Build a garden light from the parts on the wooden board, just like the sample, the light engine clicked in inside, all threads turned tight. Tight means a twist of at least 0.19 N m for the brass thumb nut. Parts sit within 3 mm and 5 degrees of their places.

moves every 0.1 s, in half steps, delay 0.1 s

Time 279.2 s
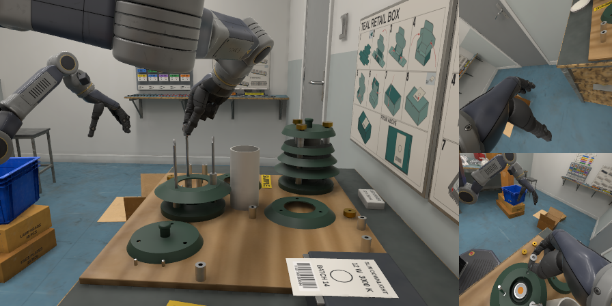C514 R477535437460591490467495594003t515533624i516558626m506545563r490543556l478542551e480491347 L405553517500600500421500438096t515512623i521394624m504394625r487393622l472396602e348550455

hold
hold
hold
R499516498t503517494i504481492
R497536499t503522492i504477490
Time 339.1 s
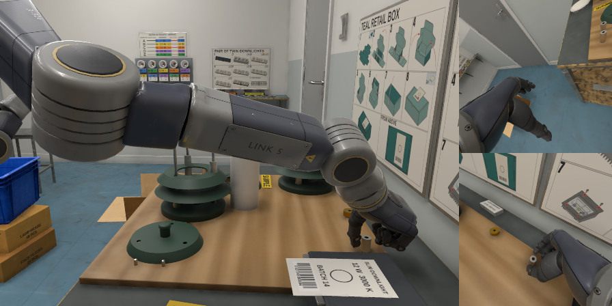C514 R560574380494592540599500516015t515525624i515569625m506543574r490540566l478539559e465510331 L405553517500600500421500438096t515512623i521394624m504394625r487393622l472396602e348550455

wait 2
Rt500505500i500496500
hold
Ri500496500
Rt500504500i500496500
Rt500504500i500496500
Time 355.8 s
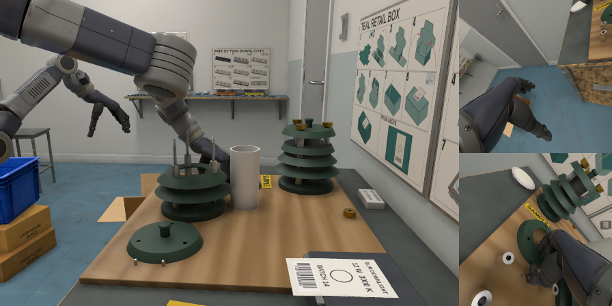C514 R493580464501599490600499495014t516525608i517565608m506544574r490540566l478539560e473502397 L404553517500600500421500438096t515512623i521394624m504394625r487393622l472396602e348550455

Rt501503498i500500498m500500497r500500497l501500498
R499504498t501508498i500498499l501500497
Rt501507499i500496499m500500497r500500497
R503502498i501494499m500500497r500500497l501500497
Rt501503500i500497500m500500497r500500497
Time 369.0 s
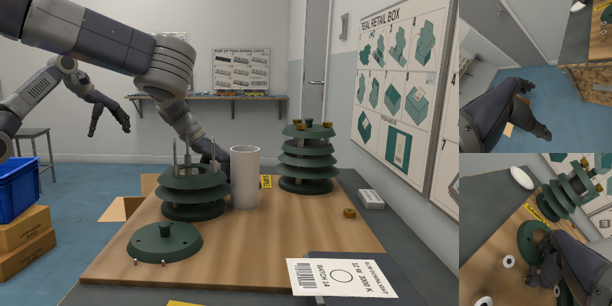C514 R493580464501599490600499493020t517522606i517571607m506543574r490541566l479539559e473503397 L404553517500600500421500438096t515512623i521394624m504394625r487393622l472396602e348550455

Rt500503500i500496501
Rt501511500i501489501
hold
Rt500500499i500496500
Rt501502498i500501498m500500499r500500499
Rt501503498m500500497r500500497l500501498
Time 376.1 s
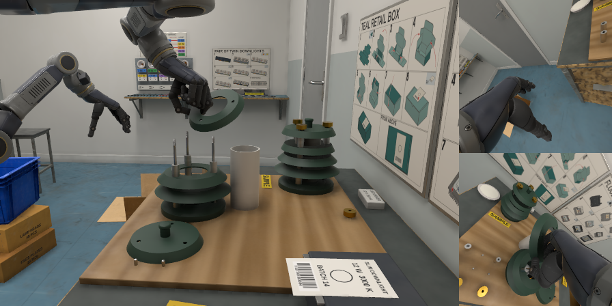C514 R477530444500599490598498480000t518538605i519555607m506545564r490543557l478542552e483471385 L405553517500600500421500438096t515512623i521394624m504394625r487393622l472396602e348550455

R448502429498514501500t500500501m500499504r500499503l501499503e491426482
R459536441498512501500m500500504r500499503e489448498
R475548466498508501500i500500499m500500504r500499503l500499503e496482508
R490542488t500499500r500499503e502512511
R498526497m500500502e503514508
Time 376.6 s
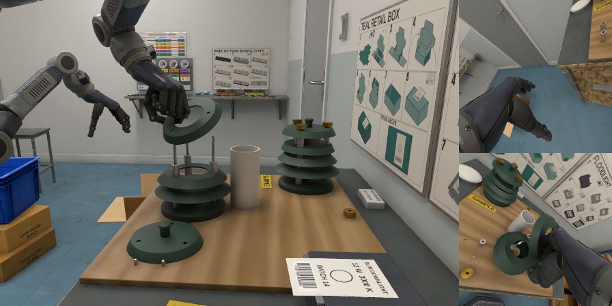C514 R467535429499599490595498470000t518537606i519556608m506544569r490541561l478540556e481455382 L405553517500600500421500438096t515512623i521394624m504394625r487393622l472396602e348550455

R499510498m500500502r500500502l501500501
Rl501500501
hold
Rm500500501l500500501
hold
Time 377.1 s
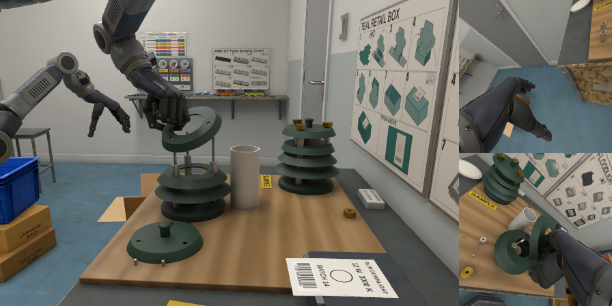C514 R467537429498599489595498470000t518536606i519556607m506544572r490541564l479539558e481457383 L405553517500600500421500438096t515512623i521394624m504394625r487393622l472396602e348550455

Rr500500501
hold
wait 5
R499476498
R502454496
R511448481
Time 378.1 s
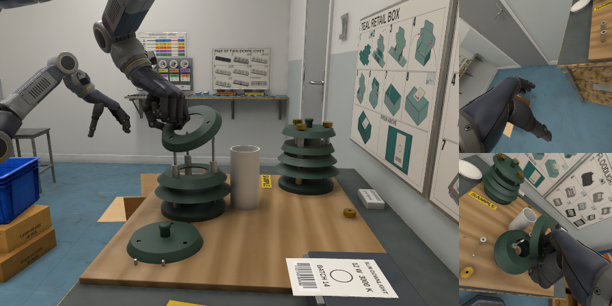C514 R467535429498599490595499470000t518536606i519556607m506543572r490541565l478539558e481456383 L405553517500600500421500438096t515512623i521394624m504394625r487393622l472396602e348550455

R525454465e504482437
R540470447e512514413
R551490433e512538399
R555500430e504538397
R555502430e494538396
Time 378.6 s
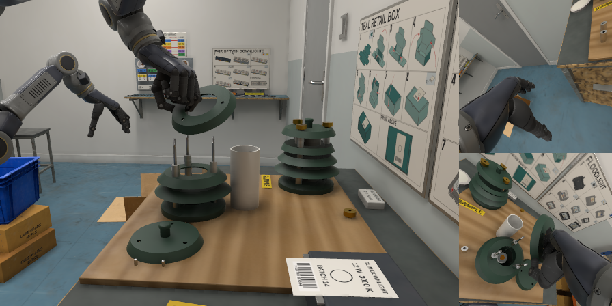C514 R476526418498599490595499470000t518536606i519556607m506543572r490541565l478539558e482456364 L405553517500600500421500438096t515512623i521394624m504394625r487393622l472396602e348550455

R553508431e485534405
R550518434e477516414
R546532439e475508426
R544544442e475516437
R541554446e478518452
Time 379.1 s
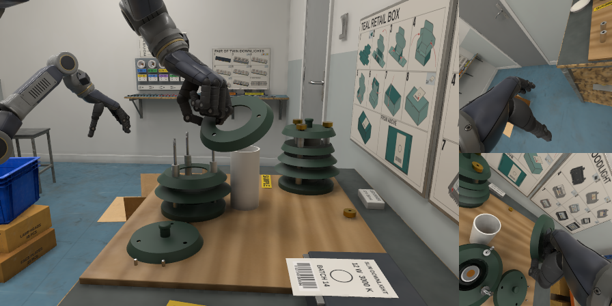C514 R491531400498599489595499470000t518536606i519556607m506543572r490541565l478539558e478463338 L405553517500600500421500438096t515512623i521394624m504394625r487393622l472396602e348550455

R537560451e480532456
R536560452e480538458
R536560452
R533562456
R528564462
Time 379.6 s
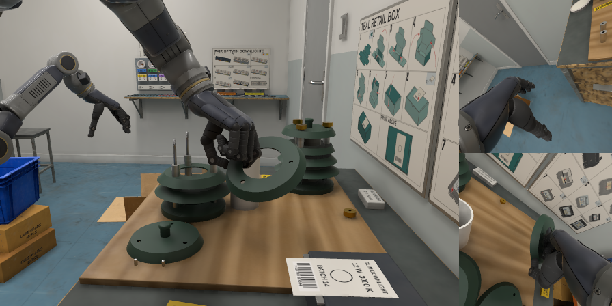C514 R502547386498599489595499470000t518536606i519556607m506543572r490541565l478539558e472471325 L405553517500600500421500438096t515512623i521394624m504394625r487393622l472396602e349550455

R517566475e494532492
R507566488e501536502
R501560497e504540509
R497554499e505534511
R497542499e504526509
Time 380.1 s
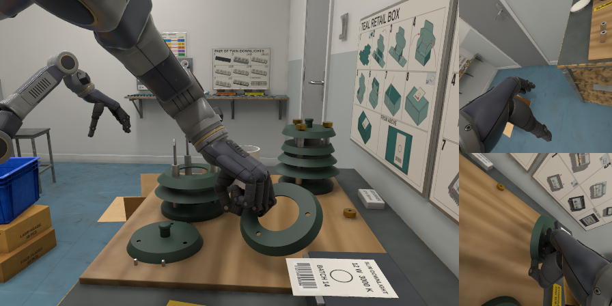C514 R507566380498599489595499470000t518536606i519556607m506543572r490541565l478539558e470481323 L405552517500600500421500438096t515512623i521394624m504394625r487393622l472396602e348550455

R498532501e503522508
R498528501e503518508
R497528499
R497526499
R497524499
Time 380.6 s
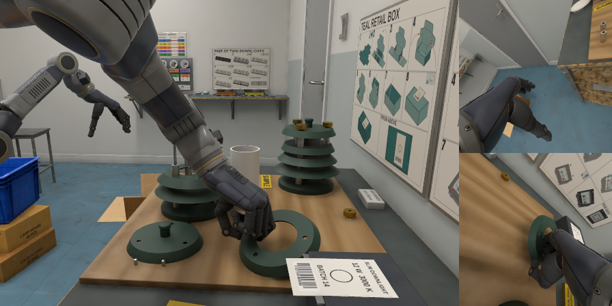C514 R507576380498599489595499470000t518536606i519556607m506543572r490541565l478539558e471487326 L405553517500600500421500438096t515512623i521394624m504394625r487393622l472396602e348550455

R497514499
R497504499m500500501
Ri500499500
hold
hold
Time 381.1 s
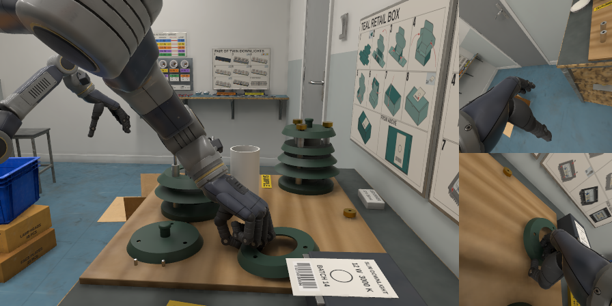C514 R507580380498599489595499470001t518534606i519557608m506544573r490541565l478539558e471490326 L405553517500600500421500438096t515512623i521394624m504394625r487393622l472396602e348550455

Rt500501500i500499499
Rt500499500i500500499
Rt500497500i500502499
Rt500496501i500503500
Rt500496500i499504500
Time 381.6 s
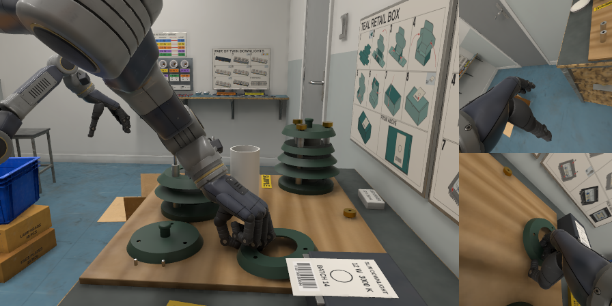C514 R507580380498599489595499470003t517533606i519559608m506544573r490541565l478539558e471490326 L405553517500600500421500438096t515512623i521394624m504394625r487393622l472396602e348550455

Rt499489500i498514500l500500501
Rt499491499i498516499m500500501r500500501
Ri498514499
Rt500499500i499508499
R498496501i499501500
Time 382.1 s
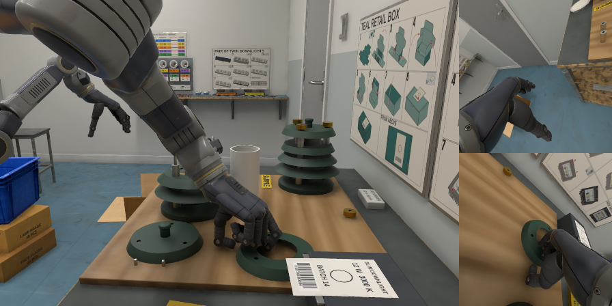C514 R507580380498599489595498470022t516522606i516575607m506543574r490541565l478539559e471490326 L405553517500600500421500438096t515512623i521394624m504394625r487393622l472396602e348550455

R498488501i500496500
R497478499i501494501
R499476498
R498480501i500497500
R497486499i500499500
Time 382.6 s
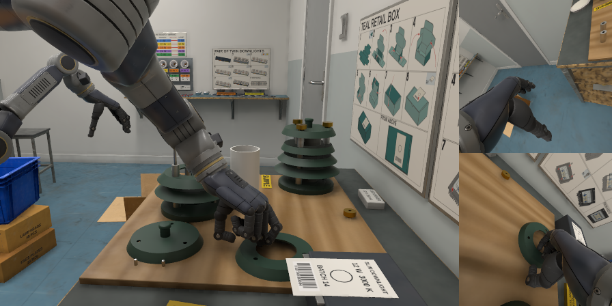C514 R507577380498599489595498470021t517522606i517573608m506543574r490541566l478539559e470488325 L405553517500600500421500438096t515512623i521394624m504394625r487393622l472396602e348550455

Re504490502
hold
R498498501
hold
hold
hold
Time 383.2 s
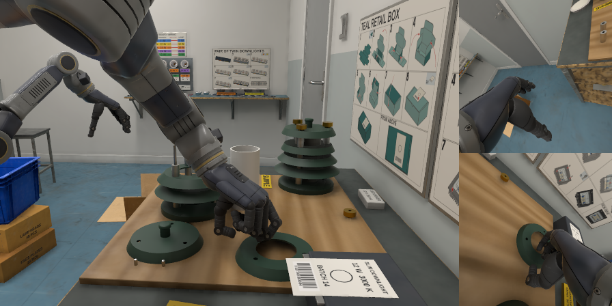C514 R507575380498599489595498470020t517522606i517572608m506543574r490541566l478539559e471486325 L405553517500600500421500438096t515512623i521394624m504394625r487393622l472396602e348550455

hold
hold
R497498502
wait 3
R502500499500510500500
R505500497500518500500
R505500497500520500500
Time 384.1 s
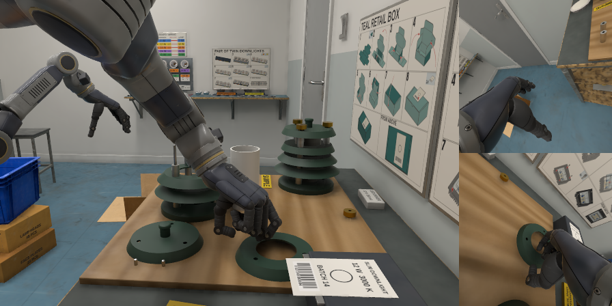C514 R507575380498599489595499467020t517522606i517572608m506543574r490541566l478539559e471487326 L405553517500600500421500438096t515512623i521394624m504394625r487393622l472396602e348550455

R505498497500518500500
R503498498500512500500
hold
R497498499
hold
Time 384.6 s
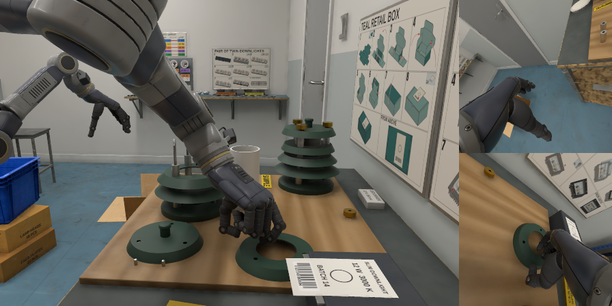C514 R508575380496599490589499455020t517522606i517572608m506543574r490541566l478539559e472490328 L405553517500600500421500438096t515512623i521394624m504394625r487393622l472396602e348550455

hold
R499512498
R498524497500498500500
R497526499e502512506
R497522499e503508508
R497512499
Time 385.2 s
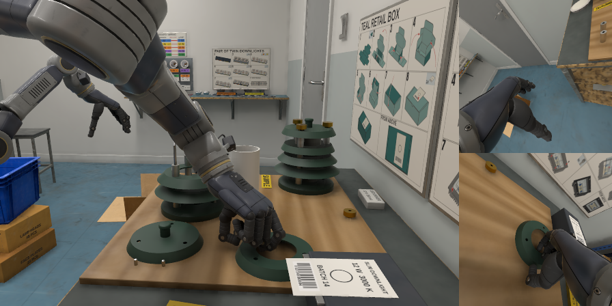C514 R508579379496599490590499456020t517522606i517572608m506543574r490541566l478539559e472492328 L405553517500600500421500438096t515512623i521394624m504394625r487393622l472396602e349550455

hold
hold
hold
Rt501508500i501492501
Rt501511500i501489501
Ri502489501
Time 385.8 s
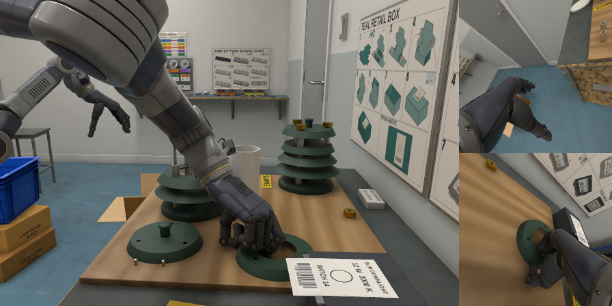C514 R509580379497599490590498456016t517525606i517569607m506543574r490541566l478539559e472492329 L405553517500600500421500438096t515512623i521394624m504394625r487393622l472396602e348550455

Rt500498499i500500499
Rt500497499i500500498m500500498r500500498l501500499
Rm500500497r500500497l501500498
Rt500502500i500496500m500500497l501500497
Rt500503500m500500497r500500497
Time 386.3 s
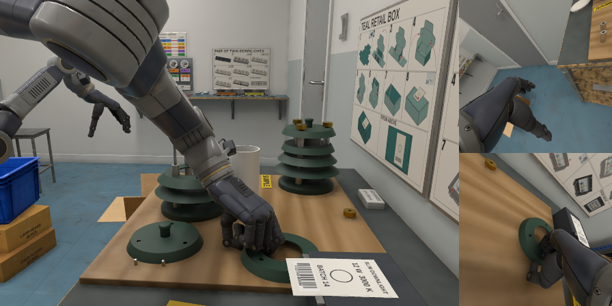C514 R509581379497599490590498456012t517528605i517567606m506544572r490541563l479539558e472492329 L405553517500600500421500438096t515512623i521394624m504394625r487393622l472396602e348550455

R495500503t501504499i501495499m500500497r500500497l500500498
Rt501505499i501494499m500500497l500500498
R497498502t500502500i500497500m500500497r500501498l500501498
Rm500500499
Rt500501500i500497500r500501500
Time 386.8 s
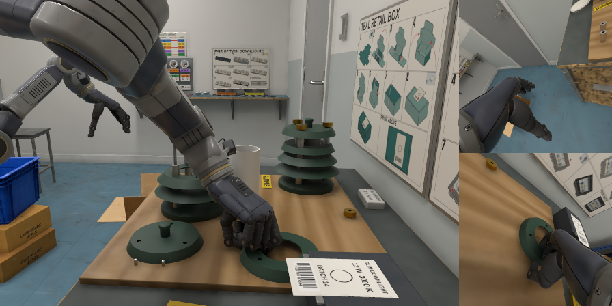C514 R509580379496599490590499456006t518532605i518563607m506544567r490541560l479540554e472492329 L405553517500600500421500438096t515512623i521394624m504394625r487393622l472396602e348550455

Rt500502500m500500501r500500501l500500501
hold
Rt500503499i500496499m500500501
hold
R497490499
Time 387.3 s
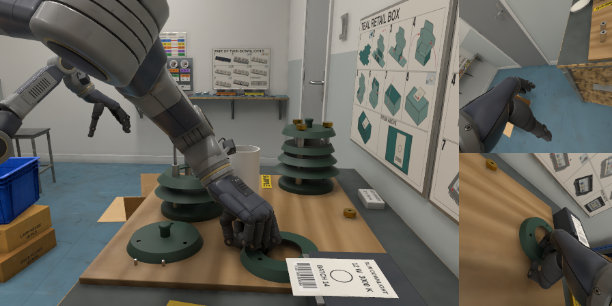C514 R509580379496599490590499456005t517533605i518561607m506544568r490541561l478540555e472492329 L405553517500600500421500438096t515512623i521394624m504394625r487393622l472396602e348550455

R497472499
R500452500t500502500i500497499
R497438499e501466490
R491424508t500502500e503456491
R480410520500498500500t500503499i500497499e506452498
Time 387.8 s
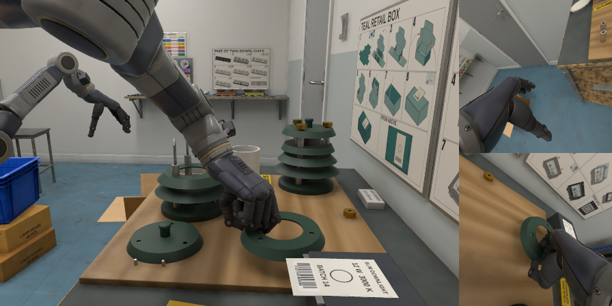C514 R508569379496599490590499456002t517534605i518559607m506544568r490541561l478540555e472487327 L405553517500600500421500438096t515512623i521394624m504394625r487393622l472396602e348550455

R467408536500496500500i501496499e511458509
R457414550499496498500t501504499m500500499r500500499l501500499e519468526
R448426563500494500500t501505498i501495498e526480543
R441436570500494500500t501506498i501495498m500500498r500501498e532484556
R438442572500494500500t500507498i500494498m500500498l500500499e536470572 Le500500500
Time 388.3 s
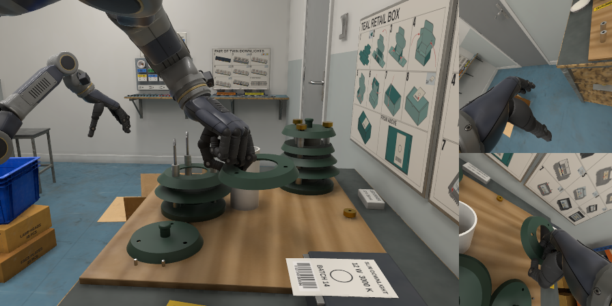C514 R497547392497599490592499460001t518535605i519557607m506544568r490541560l479540554e475477331 L405553517500600500421500438096t515512623i521394624m504394625r487393622l472396602e349550455

R439444574500494500500i501495498m500500497r500501498l500501498e533440591
R439444574498494501500t500505498i501497499r499501498e526416601
R437444575498492501500t500504498i500498500m500501498r499501498l500501498e513416604
R435448576500492500500t500502498i500499500l500500499e503430603
R434454577500494500500t500502499i499500500m500500501r500499501l500499501e498446602
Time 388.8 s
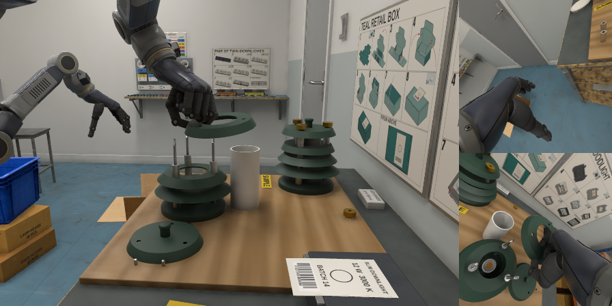C514 R480531413498599489594498466000t518536606i519557608m507545564r490543557l478542552e482461355 L405553517500600500421500438096t515512623i521394624m504394625r487393622l472396602e349550455

R438480572501494502500t500501499m500499503r500499502l501499502e491464602
R446520564501494502500m500499504r500499503l501499503e492498596
R462544544500496500500i500499499m500500504r500499503l501499503e500526572
R483548518t499500500m500500503r500499503e502532539
R497536502m500500503r500499503l500500502e503522515
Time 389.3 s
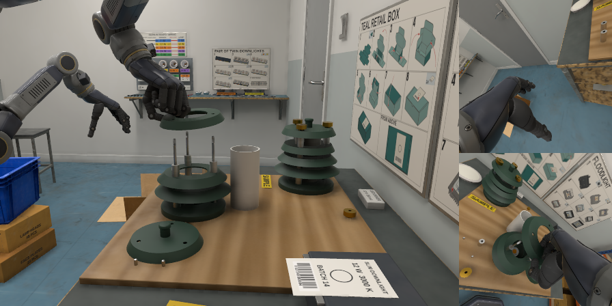C514 R467534429498599489596498471001t518535606i518558608m507544569r490541561l479540555e481455381 L405553518500600500421500438096t515512623i521394624m504394625r487393622l472396602e348550455

R498516497l500500502
R498504497i500499500m500500502r500500502
R499500498
hold
Rm500500501l500500501
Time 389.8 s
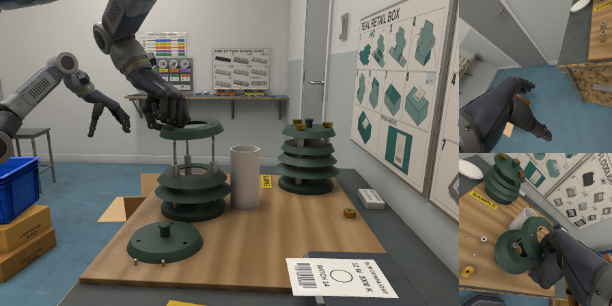C514 R467538429498599489596499471001t517535606i518559608m507544571r490541564l479540557e481458383 L405553517500600500421500438096t515512623i521394624m504394625r487393622l472396602e348550455

hold
Rr500500501
Rt501500500
hold
hold
R497504499500496500500
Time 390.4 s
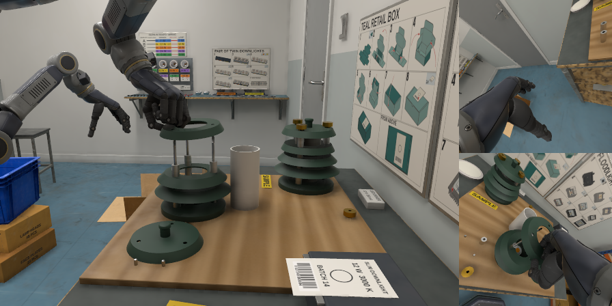C514 R467537429498599490596499471002t518534606i518559608m507543572r490541565l478540558e481458383 L405553517500600500421500438096t515512623i521394624m504394625r487393622l472396602e348550455

R496508498500494500500
R496510498500494500500
R497506499502494499500
R497504499
hold
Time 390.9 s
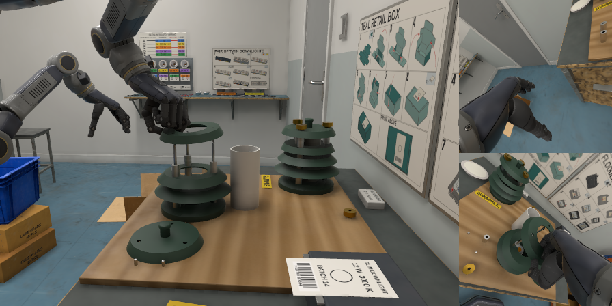C514 R466540429499599490597499476002t518534606i518559608m507543572r490541565l478540558e481459383 L405553517500600500421500438096t515512623i521394624m504394625r487393622l472396602e348550455

R499500498
R499500498
hold
hold
hold
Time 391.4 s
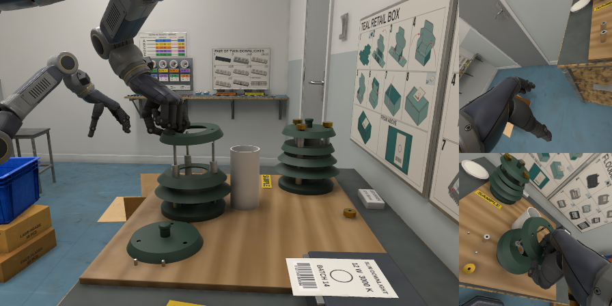C514 R466540429499599490597499476002t518534606i518559608m507543572r490541565l478540558e482460383 L405553517500600500421500438096t515512623i521394624m504394625r487393622l472396602e348550455

hold
hold
R498498497
hold
R499498498
hold
